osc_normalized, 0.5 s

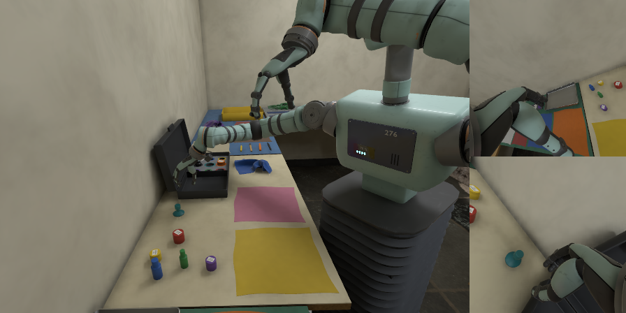R 530 -490 99, 0 0 -100, 89 -46 0, 38, tips 12 14 104, 18 65 105, 3 65 105. L 497 -39 449, 0 0 -100, -100 0 0, 81, tips 13 10 103, 18 -89 104, 3 -90 105. Base. Camera 836 326 548, -51 -77 -38, -82 56 -4

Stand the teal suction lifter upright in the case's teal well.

[0.349, 0.177, -0.155, 0.001, -0.005, 0.110, 0.06, 0.000, 0.000, 0.000, 0.000, 0.000, 0.000, 0.000, 0.000, 0.000, 0.000, 0.000, 0.000, 0.000, 0.000, 0.000, -1.00, 0.000, 0.000, 0.000, 0.000, 0.000, 0.000, 0.000, 0.000, 0.000, 0.000, 0.000, 0.000]
